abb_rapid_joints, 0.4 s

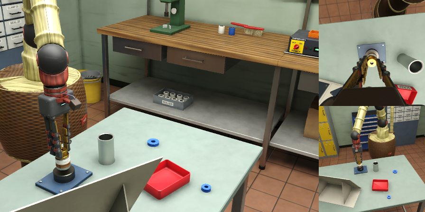R joints 58 17 28 93 0 41 145, 329 -482 120, 0 0 -100, 39 92 0, 29. Torso joints 268. Camera 789 -1364 704, -17 89 -42, 98 19 2
MoveAbsJ [58.3,17.2,28.1,92.8,-0.1,41.4,144.9], vmax, fine, tool0;
g_MoveTo 28.6;
Set_torso [267.5];

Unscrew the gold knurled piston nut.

MoveAbsJ [58.2,17.2,28.1,92.7,0.0,41.6,119.9], vmax, fine, tool0;
g_MoveTo 18.5;
